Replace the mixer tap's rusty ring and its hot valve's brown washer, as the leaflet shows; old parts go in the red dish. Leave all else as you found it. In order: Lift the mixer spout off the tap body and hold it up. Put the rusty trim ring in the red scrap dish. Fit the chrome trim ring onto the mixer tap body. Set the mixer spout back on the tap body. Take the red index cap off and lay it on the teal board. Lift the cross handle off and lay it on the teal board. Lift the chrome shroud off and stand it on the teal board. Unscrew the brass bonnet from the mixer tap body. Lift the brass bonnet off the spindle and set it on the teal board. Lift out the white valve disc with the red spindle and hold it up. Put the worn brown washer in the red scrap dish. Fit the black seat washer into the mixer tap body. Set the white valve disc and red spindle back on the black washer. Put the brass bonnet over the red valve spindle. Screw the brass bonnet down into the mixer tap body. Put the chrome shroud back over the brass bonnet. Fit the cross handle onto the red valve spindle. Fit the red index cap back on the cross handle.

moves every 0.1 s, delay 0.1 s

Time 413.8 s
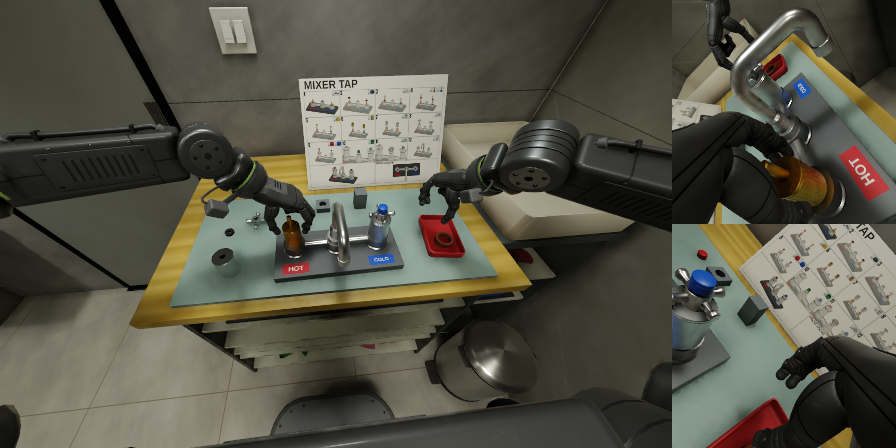C548 R552582335500600500462500592049t512508605i520570606m506570605r492534556l482533550e622541269 L477585325498600499401498489041t513488605i520434605m506434606r492466555l482467549e394534283 E494548

L501498498500554498500t500495500i500505500m500506500e530510526
L501499498500533499500t500495500i500505500
L500499498500513500500t500495500i499506500m500506500
L499499499500496500500t500500499i500506500m500506500
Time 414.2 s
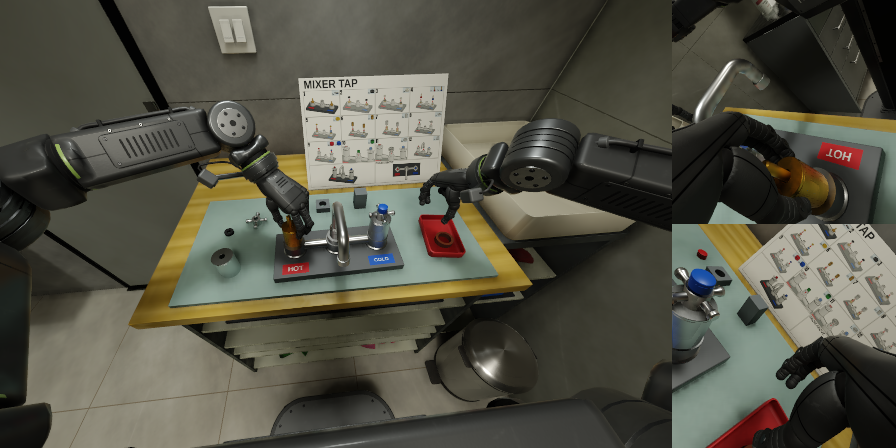C548 R552582335500600500462500592049t512508605i520570606m506570605r492534556l482533550e622541268 L477584324500600500414500552033t513484605i520438605m506439606r492466555l482467550e402539291 E494548

L499500499500472500500i500506500m500506500
L499500499500449501500t500493499i500502499m499503499e473485475
L498500499500434500500t501484497i499505498m499506497r500500498l500500499
L498499499501428500500t502476494i498508497m499509495l500500498e476463466
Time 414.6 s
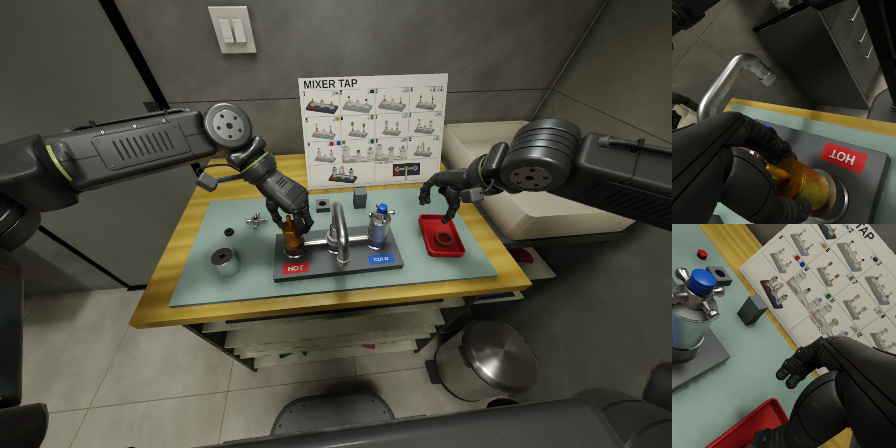C548 R552582335500600500462500592049t512508605i520570606m506570605r492534556l482533550e622541268 L477584324499600500406499533030t512485604i521442606m506442606r492466555l482467550e399538289 E494548

L499499499501429499500i498510497r500500497
L500498499501431498500t502480495m500511496l500500498
L500499498501434498500r500500498l501500498
L500499498501435498500r500500498e516467497
